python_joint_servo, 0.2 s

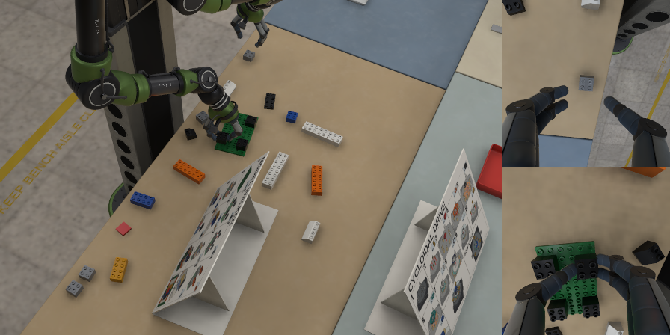R joints -72 -18 84 -40 -48 -105, 206 4 36, -4 -1 -100, -94 -33 4, 25, tips 0 -20 144, 12 22 146, -12 22 146. L joints 74 -30 101 -35 -91 -58, 54 355 92, 0 0 -100, -98 -17 0, 52, tips 0 35 145, 12 -34 147, -12 -34 147. Torso joints 822. Base. Camera 941 -926 1536, -32 48 -82, 81 58 2
right.servo_j([-1.251, -0.319, 1.469, -0.702, -0.842, -1.830])
right.gripper.move(0.025)
right.move_thumb(0.000, -0.020, 0.144)
right.move_index(0.012, 0.022, 0.146)
right.move_middle(-0.012, 0.022, 0.146)
left.servo_j([1.287, -0.532, 1.771, -0.613, -1.592, -1.014])
left.gripper.move(0.052)
left.move_thumb(0.000, 0.035, 0.145)
left.move_index(0.012, -0.034, 0.147)
left.move_middle(-0.012, -0.034, 0.147)
torso.move(0.822)
base.move(0.000, 0.000, 0.000)

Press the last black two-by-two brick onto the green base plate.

right.servo_j([-1.250, -0.309, 1.437, -0.715, -0.825, -1.811])
right.gripper.move(0.010)
right.move_thumb(0.000, 0.008, 0.131)
right.move_index(0.012, -0.004, 0.136)
right.move_middle(-0.012, -0.005, 0.134)
left.move_index(0.012, -0.034, 0.146)
left.move_middle(-0.012, -0.034, 0.146)
